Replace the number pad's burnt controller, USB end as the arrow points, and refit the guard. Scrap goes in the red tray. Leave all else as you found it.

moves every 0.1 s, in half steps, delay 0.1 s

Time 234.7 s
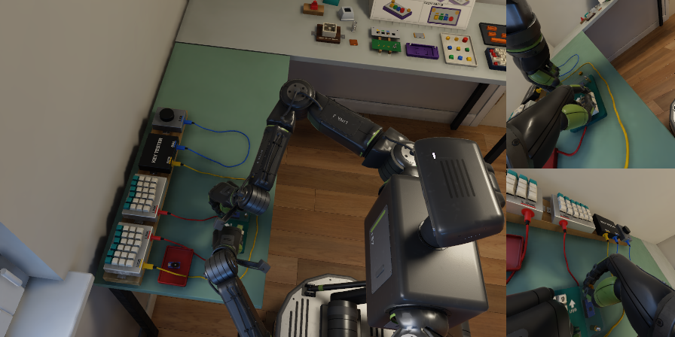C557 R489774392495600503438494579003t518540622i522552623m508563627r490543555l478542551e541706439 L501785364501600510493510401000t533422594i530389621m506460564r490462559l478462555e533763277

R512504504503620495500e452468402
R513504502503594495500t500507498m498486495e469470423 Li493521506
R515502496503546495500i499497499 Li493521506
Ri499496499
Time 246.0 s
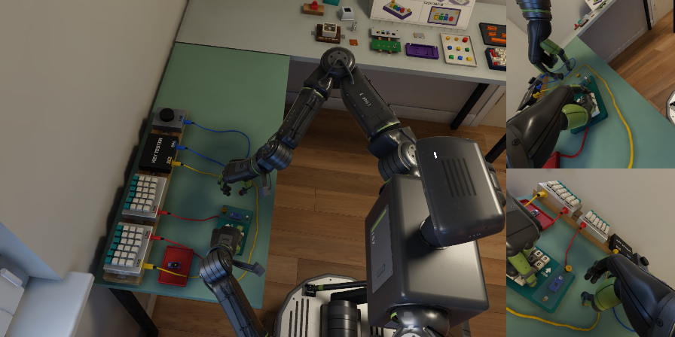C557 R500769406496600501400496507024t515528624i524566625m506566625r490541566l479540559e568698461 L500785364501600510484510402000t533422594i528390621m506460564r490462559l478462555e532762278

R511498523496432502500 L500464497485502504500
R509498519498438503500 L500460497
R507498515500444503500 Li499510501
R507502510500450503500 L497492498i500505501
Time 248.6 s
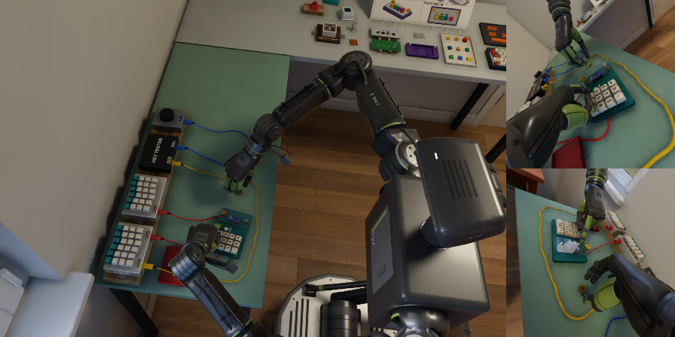C557 R504778414496600497422495438024t515528624i524566625m506566625r490541566l479540559e584707469 L484785365502600509483509402000t533422594i529388621m506460564r490462559l478462555e526754286

R506526502 Li497499499
R503524502
R500516503499500502500 Li497499500
hold
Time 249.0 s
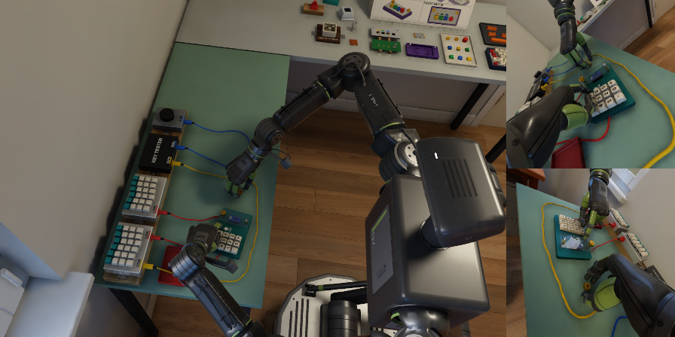C557 R505782414496600497422495438024t515528624i524566625m506566625r490541566l479540559e584708468 L484785366502600509483509402000t533422594i529388620m506460564r490462559l478462555e526754286

hold
R499500502i500499500m500499500 Li498500501
Rt500504500i500495500m500495500
hold
Ri500495500m500495500 Li498501501
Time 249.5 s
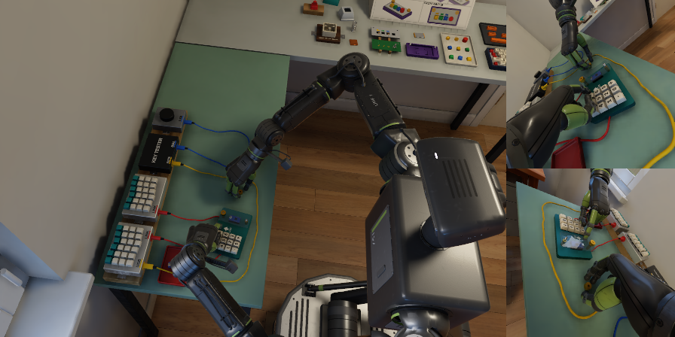C557 R504783414496600497422495438019t515529624i524563625m506564625r490541566l479540559e584708468 L484785366502600509483510402000t533422594i529389621m506460564r490462559l478462555e526754286

Rt500503500i500496500m500495500
Rt500503500
Rt500503500
Rt500499500
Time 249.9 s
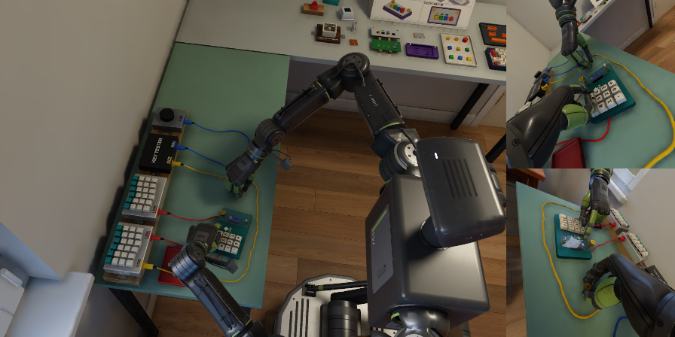C557 R504783414496600497422495438011t515533624i524558625m506559625r490541566l479540559e584708468 L484785366502600509483510402000t533422594i529389621m506460564r490462559l478462555e526754286

Rt500504499i499497499m500498499r500500499l500500499
Rr500500497l500500497
Rm500497499 Li498501500
R500494503t500505499i499497499r499500497
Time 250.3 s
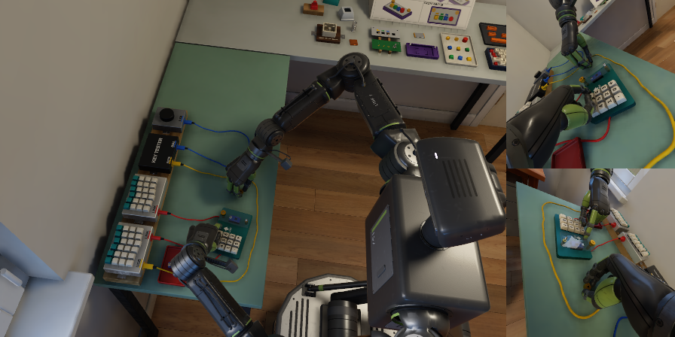C557 R504783414496600497422495438009t515534624i524557625m506558625r491541564l479540558e584708468 L484785366502600509483510402000t533422594i529389621m506460564r490462559l478462555e526754286

R500484503t500506498m500496498r499500497l500500498 Li498502501
R499474502t500507498l500500498
R499468502i500496499r500500497l501501498
R499474502t500507498r500501497l501501498
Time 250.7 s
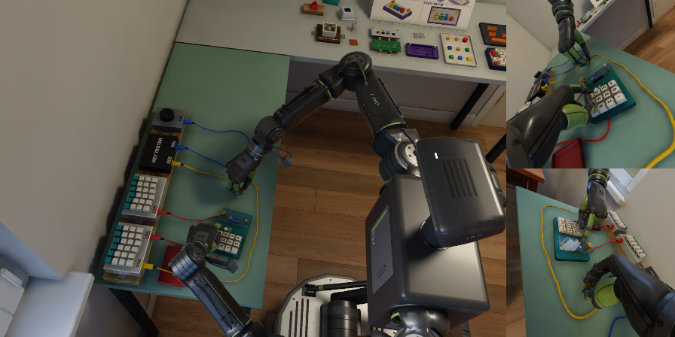C557 R504779414496600497422495438008t516534624i523557625m506557625r490541561l479540555e585707469 L484785366502600509483510402000t533422594i529389621m506460564r490462559l478462555e526754286

Rl500501498 Li498503501
Rr500501497l500500498
hold
Rm500497499r500501498l500501498
hold
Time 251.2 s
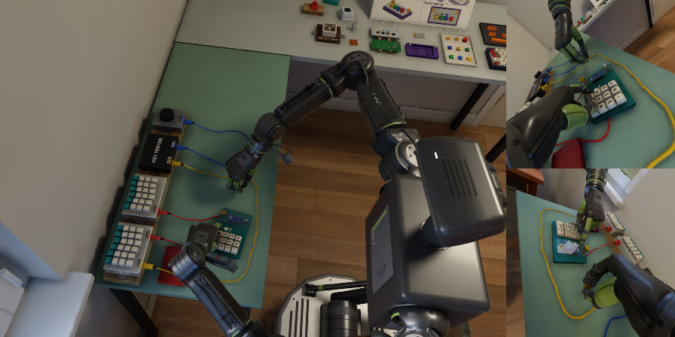C557 R504776414496600497422495438008t515534624i524556625m506557625r490542557l478541552e586707469 L484785366502600509483510402000t533422594i529390621m506460564r490462559l478462555e526754286

Li498503502
R499500502
hold
R499500502
Rt500508498i499496499m499496499r500501500
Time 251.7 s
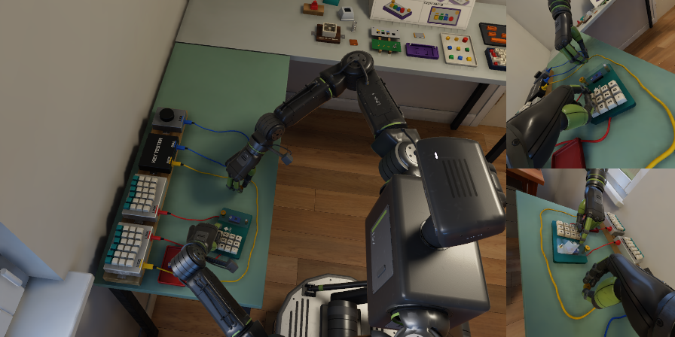C557 R504776414496600497422495438008t515534624i524556625m507557625r490542556l478542551e585707469 L484785366502600510483510402000t533422594i529390621m506460564r490462559l478462555e526754286

hold
R500496500500498500500
R502476494500496500500t501509498i499495499m500495498
R501460488500488500500i499495498
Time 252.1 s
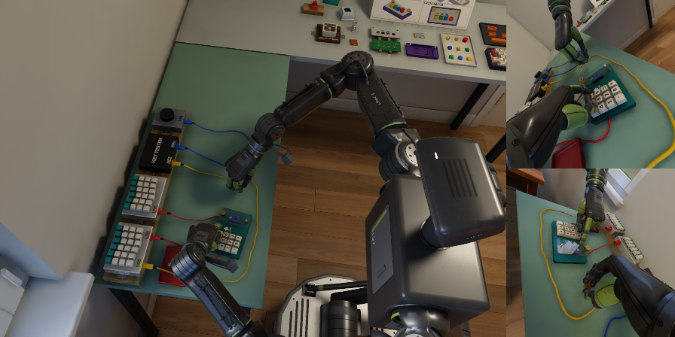C557 R504776413496600497423495437007t515535624i524556625m506557625r490543556l478542551e586707469 L484785366502600510483510402000t533422594i529390621m506460564r490462559l478462555e526754286

R501470488500464500500t501509497m500494498 Li498503501
R502488487500440500500t500506498i499496499m500496499
R503496482498430499500t500505498i499498499m500497499r500500501l501500501 Li498504501
R503496478497428500500t500504499m500498499r500499502l501499502
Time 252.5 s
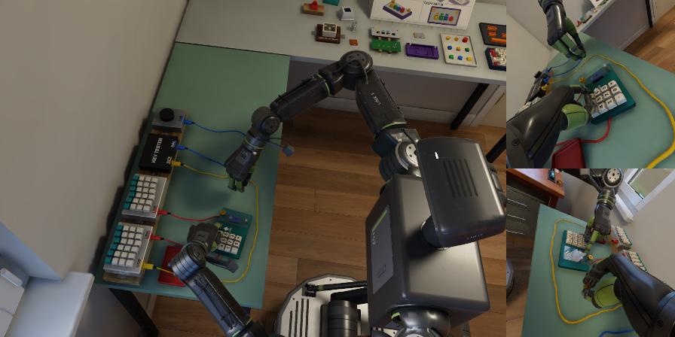C557 R505770410497600496441495420007t516534624i524556625m506557626r490543556l478542551e583707468 L484785366501600509483510402000t533422594i529390621m506460564r490462559l478462555e526754286

R505498476499426502500t500503499i499498499r500499503
R506500475499426502500t500505499l500499502
R506500475499426502500t500509498i499496499m500496498 Li498505502
R506500475499426502500t501511497i499495499m500495498r500500499l500500499e432504461
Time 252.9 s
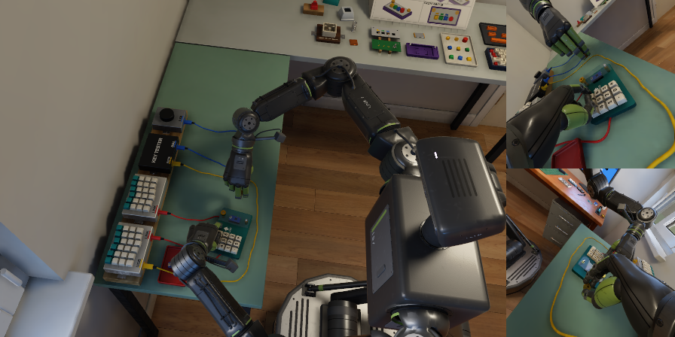C557 R507770405500600495492495400008t515534624i524556625m506557626r490542559l479541553e571709464 L484785366502600510483510402000t533422594i529390621m506460564r490462559l478462555e526754287

R506500475500426500500t500510497r500501498l500501498e433498457
R506500475500426500500t500507498i499496499m500496498e435500453
R506500475500426500500t500505499i499497499m500497499e436506449 Li497505503
R507500476497428500500t500503499r500499501l501500501e441502448
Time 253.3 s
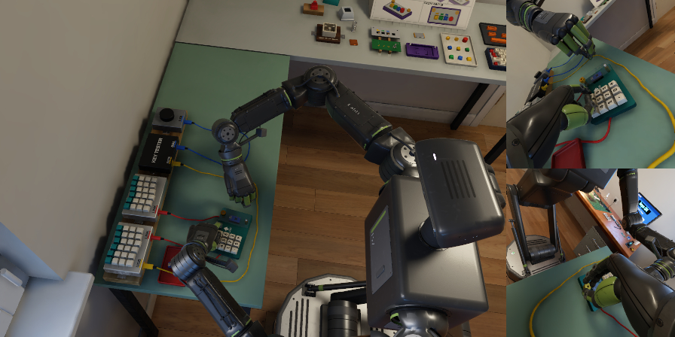C557 R508770399502600495546495411007t515535624i524556626m506557626r490543557l478541552e556710455 L484785366502600510483510402000t533422594i529390621m506460564r490462559l478462555e526755287

R509502474497428500500i500498499m500498499r500499502l501499502e445500446
R507500476500428500500t500503499i500499499r500499503l501499503e449492444
R507500476500426500500t500503499m500499499r500499503l500499503e451488438 Li498504502
R507500476499430502500i500499500r500499503e457488443 Li498504501
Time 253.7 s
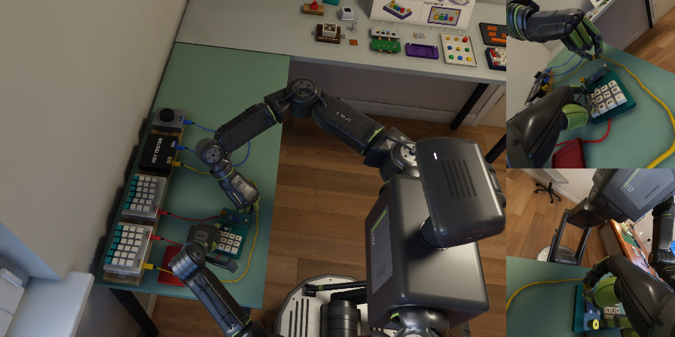C557 R509770393505600497586494449008t515533624i524556625m506557626r490542559l479541554e544710443 L484785366502600510483510402000t533422594i529390622m506460564r490462559l478462555e526754287

R508506481500444500500t500505499i500498500m500498499 Li497504501
R504506491499462502500t500509497i499495498m500495498r499500499l500500499
R502510497500482500500t500510497r499500497l500501498
Rt500508498i499496499
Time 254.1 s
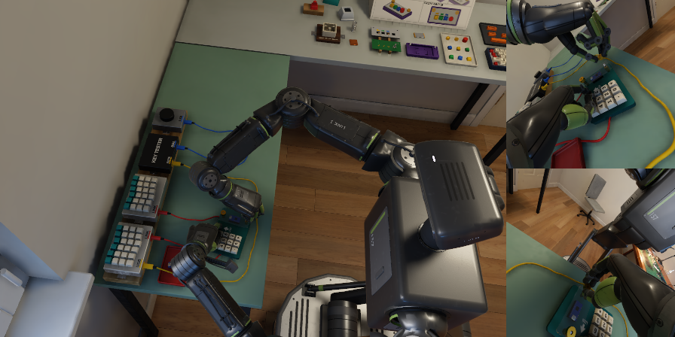C557 R510771388505600499599495489008t515534624i524556626m506557625r490541562l478540555e538709434 L484785366502600510483510402000t533422594i529389621m506460564r490462559l478462555e526755286

R500500503500500500500t501508498r500501497l501501498
Rt501510497i499495498m500494497l500501498 Li498505502
Rt501508497i499496498m500495498r500501498
Rt500506499i499497499m500497499r500501498l500500499
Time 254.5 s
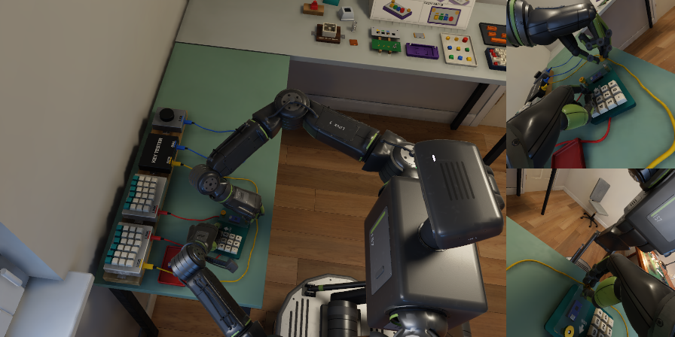C557 R511771388506600500599494491007t515534624i524556626m507557625r490542558l478541553e537709433 L484785366502600510483510402000t533422594i529390621m506460564r490462559l478462555e526755286

Rt500505499i499498500r500501500
R501500506t500508498i499496499m499495498
Rt501507498i499497499m499496498 Li498506502
Rt500505499m500497499l501500501
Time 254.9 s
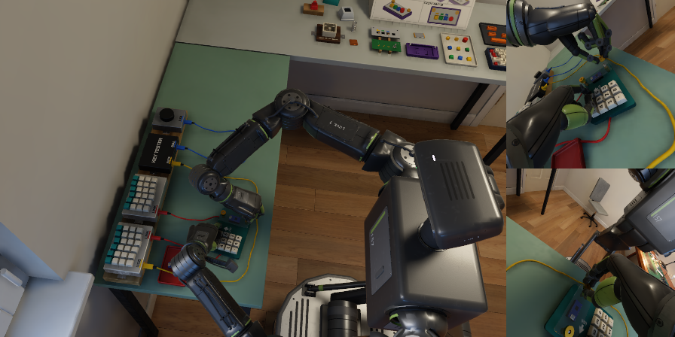C557 R511771388505600500599495491008t515534624i524556626m507557626r490543557l478542552e537709433 L484785366502600510483510402000t533422594i529390621m506460564r490462559l478462555e526755286

Rt500504499i500498499m500498499r500499501l501499501
Rt500503499i500498499r500499502l501499502 Li498506503
R498498496t500503499i500499499m500499499r500499503l500499503
R492498484t500502499i499500500r500499503
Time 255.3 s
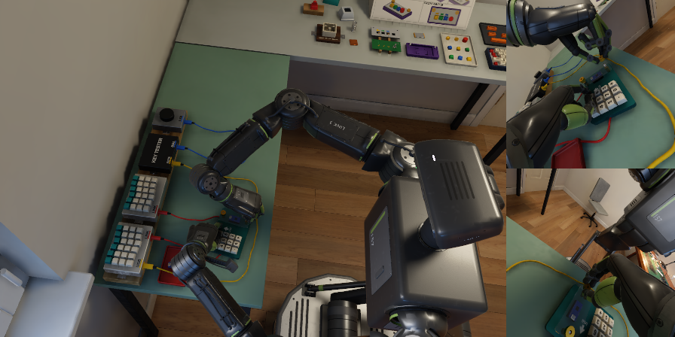C557 R511771388505600500599495491008t515533625i524556625m506557625r490542558l479541553e537709433 L484785366502600510483510402000t533422594i529390621m506460564r490462559l478462555e526755286

R488498482m500499500r500499503l500499503
Rt500506498i499498499m500497499
Rt501510497i499495498m500495498r500500499l501500499 Li497506502
Rt501512497i499494498m500494497r500500497
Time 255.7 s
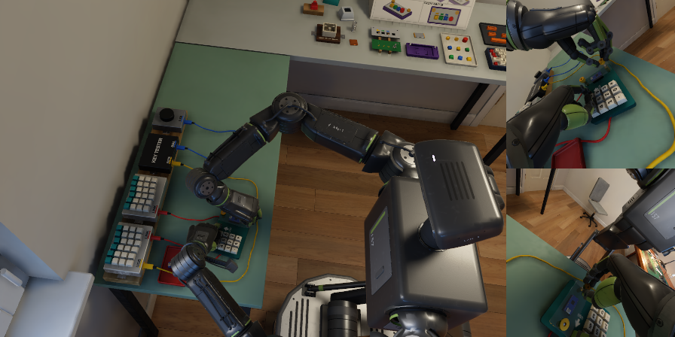C557 R509771385506600500599494491009t515534624i524557625m506557626r490541562l478540556e536710430 L484785366502600510483510402000t533422594i529390621m506460564r490462559l478462555e526755287

Rl501501498
R500502503r500501497l500501498
R500508503t500510497l500501498
R500512503t500507498i499496499m499496499r500501497l500501498
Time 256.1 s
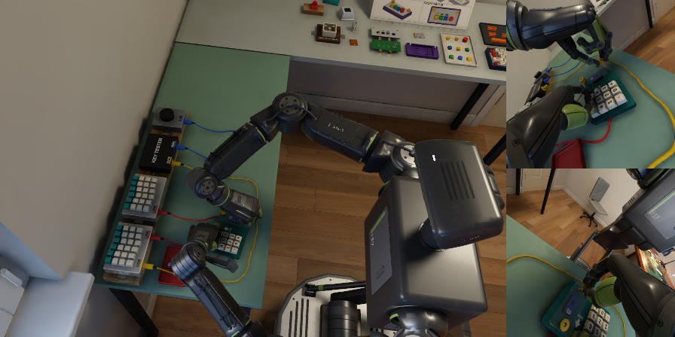C557 R509771385505600500599495491007t516535624i524556625m507557625r490541559l479540554e536710430 L484785366502600510483510402000t533422594i529390621m506460564r490462559l478462555e526755287

R500512503499500502500t500505498i499497499m499497499
R500508503t500504499r500501500
Rt500503499i500498499m500498499r500500502l500499501
R502502501r500500503l500499502
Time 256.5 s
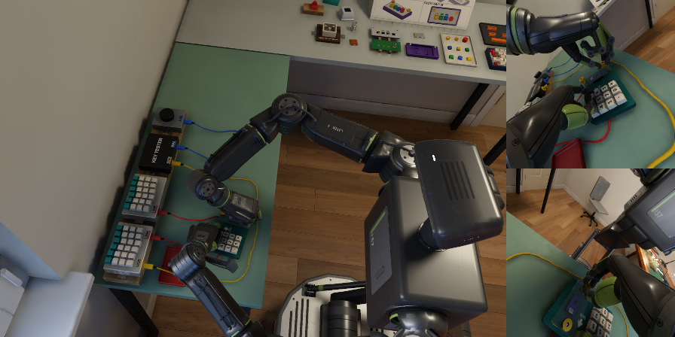C557 R509774385505600500599495491008t516534624i524557626m506557625r490542557l478541552e536711430 L484785366502600510483510402000t533422594i529390621m506460564r490462559l478462555e526755287

Rt500505499i499497499
Rt500506498i499496499m500497499
R500500503500526500500t500509498i499495499m500496499r500500498l501501499
R499500502500570500500t500508498l500501498e526502543 Le501502508
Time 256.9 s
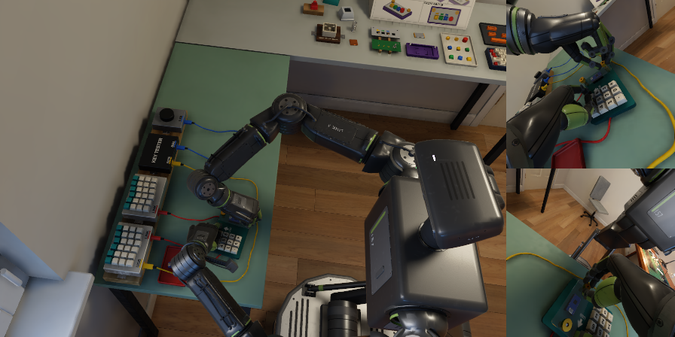C557 R509774385505600499599495491008t516534624i524557625m506557625r490542560l478540554e536711430 L484785366502600510483510402000t533422594i529390621m506460564r490462559l478462555e526755287

R499500502501602498500t500507498
R499500502500612497500t499505499i499496499m500498499l500500499e559498579 Le501502508
R500500500498614499500t499503499i499497499l501500501
R500500500500612500500t499503499m500499499r500500502l501499502e577488577 Li498506502
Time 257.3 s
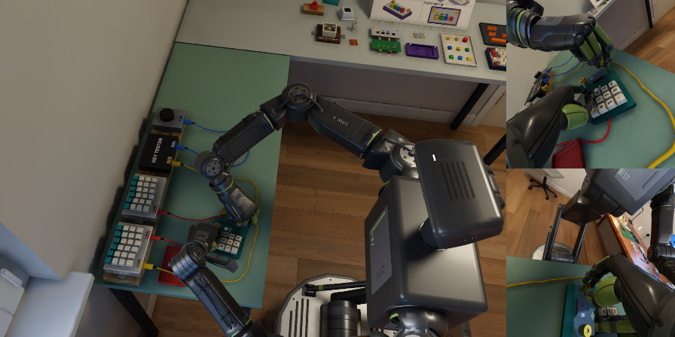C557 R509774385504600497573495432007t516534624i525557626m506556626r490542558l478541552e544711443 L484785366502600510483510402000t533422594i529390621m506460564r490462559l478462555e526755287

R498500499500610500500t500503499i499498499l501499503
R498500499500606500500t500503499i499499499m500500499r500499503
R498498499498596499500t500503499r500499503l500499502e561476541
R497498498498574499500l500499502
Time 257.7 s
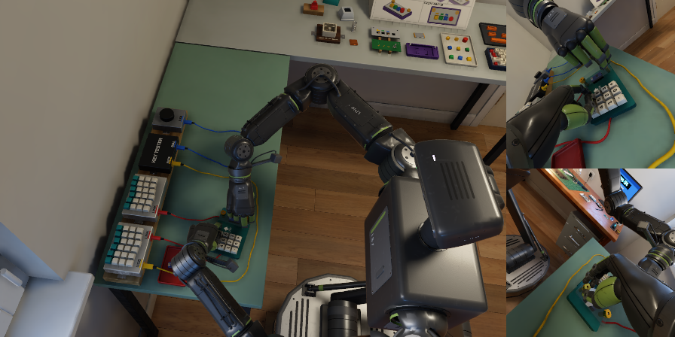C557 R509774385500600496500496400009t515533624i524556625m506556625r490542560l479540555e561708458 L484785366502600510483510402000t533422594i528391621m506460564r490462559l478462555e526756287

R497498498500556500500t501507498i499498500m500498500l500500501
R498500499500550500500t502513497i499496499m500495499r499501498l500501499e511462498
R498500499498550499500t503518495i499494498m500494498l501501498e510464500
R501500498500548497500r500500497l501501498e506486499
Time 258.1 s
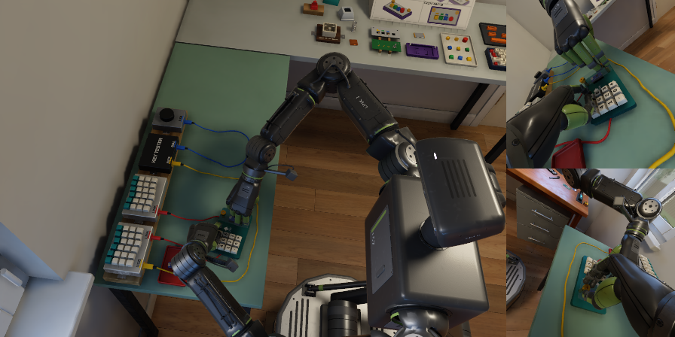C557 R508774385497600496454495412009t514532624i523556625m506555625r490541562l479540556e567701461 L484785366502600510483510402000t533422594i529391621m506460564r490462559l478462555e526755287

R502500497500546497500t503514496i499496498m500497498r500501497l500501498e507510505 Li499505503
R501502496501546498500t504510497i500498499m500498499l500500498e507534510
R500500497501548498500t504508498i500500501m500499499r500501498l500500498e503546507
R500500497501552498500t504507499i500501501l500500499 Li498505502
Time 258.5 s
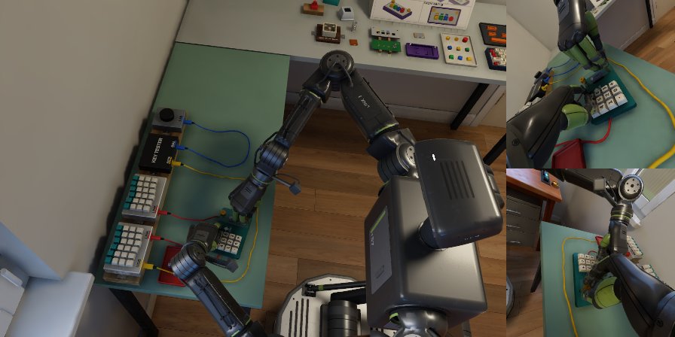C557 R508774385496600496426495433008t513532625i523554624m506555625r490542558l478541553e569702462 L484785366502600510483510402000t533422594i529391622m506460564r490462559l478462555e526755287

R500502497501564498500t504506498r500500501l500500501 Li497506502
R500502497504578498500t504505499m500499500r500499502
R497504498504592498500t503504499r500499503l501499503
R497504498504604498500t503505499r500499503
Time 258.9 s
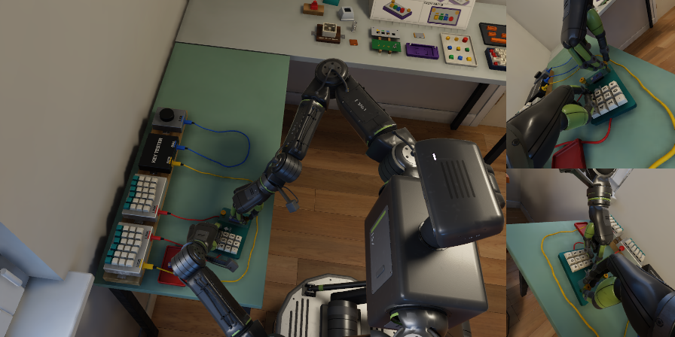C557 R508774385495600498403495475009t514532624i524556626m506557625r490542558l478541553e565709461 L484785366501600510483510402000t533422594i529391622m506460564r490462559l478462555e526755287

R494502501504612498500i500498499m500497499e399516418 Li498505501
R496502502504614498500
R498502503505614496500t501505499m499495498r500500499e413492398 Li499504501e501502506
R499504504505614496500t501507499l500500499e425454395
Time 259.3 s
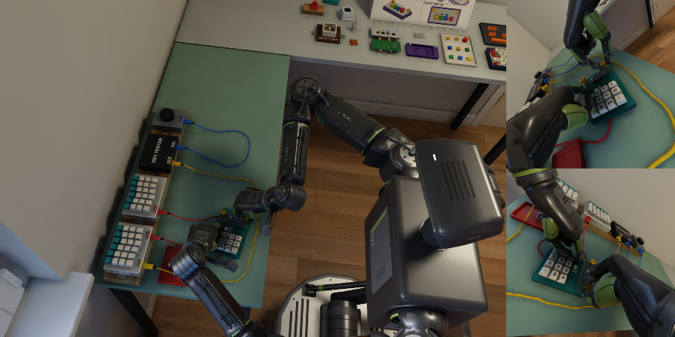C557 R508774385495600501415495552009t515533624i524554625m507558626r490541561l479540555e546713446 L484785366501600509483510402000t533422594i529390621m506460564r490462559l478462555e526755287

R499500504505616496500t501507498i499499499m499494497r500501498l500501498e441424397 Li498505502
R499500504505616496500t501508498r500501498e458420401
R499498504504594498500t501506498m500495498r500501498l500501498e474438420
R500498503504550498500t500506498m500494498
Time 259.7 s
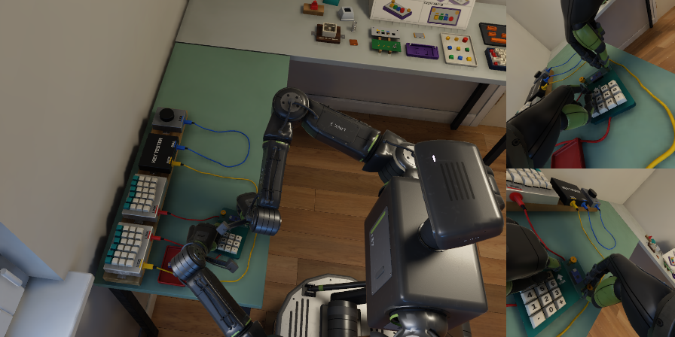C557 R508774385498600504482496598007t516534624i523554624m506558625r490542559l479541554e534700425 L484785366502600509483510402000t533422594i529389621m506460564r490462559l478462555e526755287

R500498503501516498500t500510496i500497499m500491496r499500498 Li498507503
Rt500512496i500496499m500490495r499501498l500500499
Rt500514496i499495499m500489495
R502498501t500508498i499498500m500494498 Li498507503
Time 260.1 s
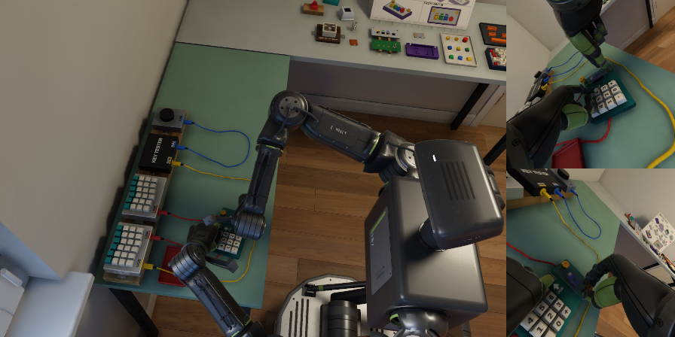C557 R508774385500600505504495600005t516535624i523552624m506558625r490543557l478541552e533697420 L484785366502600510483510402000t533422594i529389621m506460564r490462559l478462555e526755287

R506498499t500501500i500501500m499500500r501499501l500500501
R508498499498478499500t500498500i500503500m499502500e505484503
R509496501498432499500t500495500i500505500m500504500
R508492503497396500500t499494500i500505500m500504500
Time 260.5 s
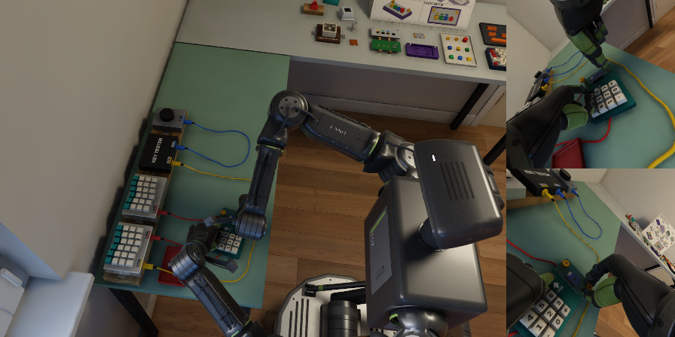C557 R508774385499600505498495600008t517535624i523555625m506560626r490542557l478541553e533695420 L484785366502600510483510402000t533422594i529389621m506460564r490462559l478462555e526755287

R507492505497382500500t500496500m500503500e539466560
R505494506497380500500t500499500e551470576
R504498505497380500500i500503500m500502500r500499502l500500501e567498602
R504500505496382502500t499500500i500504500m500501499 Li498507502
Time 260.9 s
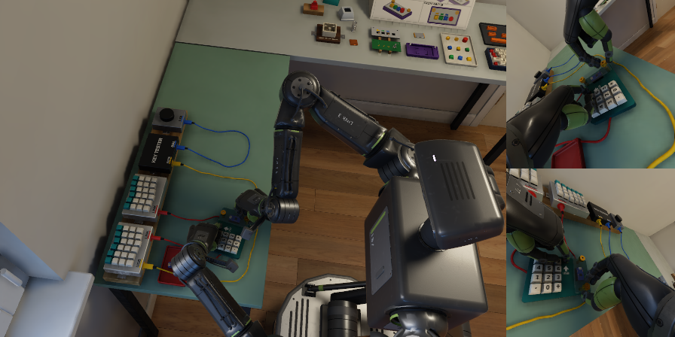C557 R509772385496600503425495566017t516530624i523560625m506564626r491542558l478541553e541689432 L484785366501600510483510402000t533422594i529390621m506460564r490462559l478462555e526755287

R504500505496382502500l501498503
R502496504496386502500t499499500r500498503l501498503e596500583 Li498508502
R501498506496396502500i500502500r500498503l500500503
R499498504494406501500m501500500r500498503l500500503e544460514
